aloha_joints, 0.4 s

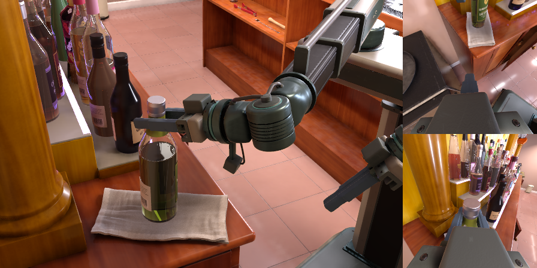R joints -20 150 150 -75 -94 92, 772 -149 201, 26 -93 -26, -96 -27 0, 28. L joints 9 11 30 35 -68 -62, 595 130 81, 45 -47 -76, -71 -70 1, 0. Torso joints 749. Camera 1155 422 591, -56 -63 -53, -74 67 -1
[0.162, 0.011, 0.030, 0.614, -1.192, -1.076, 0.00, -0.354, 0.150, 0.150, -1.312, -1.644, 1.597, 0.35, 0.749]

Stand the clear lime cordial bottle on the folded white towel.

[0.166, 0.010, 0.030, 0.622, -1.191, -1.081, 0.00, -0.354, 0.150, 0.150, -1.316, -1.644, 1.598, 0.23, 0.744]
